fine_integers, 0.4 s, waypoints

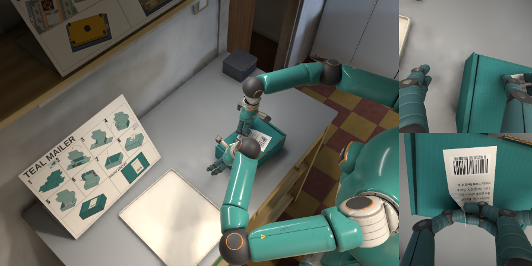R 527 31 922, 0 0 -100, -15 99 0, 0, tips 0 -7 130, 12 5 131, -12 5 131. L 527 173 911, 50 -17 -85, 1 -98 20, 126, tips 0 76 144, 12 -73 147, -12 -73 147. Base. Camera 120 775 2008, 40 -46 -80, -76 -64 -1
52683,3120,92224,2313,-31328,-3,0,0,-709,12970,1152,485,13108,-1152,508,13071,52693,17289,91061,28446,899,7603,12610,0,7603,14435,1152,-7329,14661,-1152,-7324,14665,0,0,0

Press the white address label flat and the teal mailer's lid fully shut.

52638,3180,92807,2314,-31314,-21,0,0,705,11905,1151,-661,12333,-1152,-667,12325,52524,17137,90156,28860,748,7507,12610,0,7200,14675,1152,-7333,14622,-1152,-7317,14671,-2,-14,-3
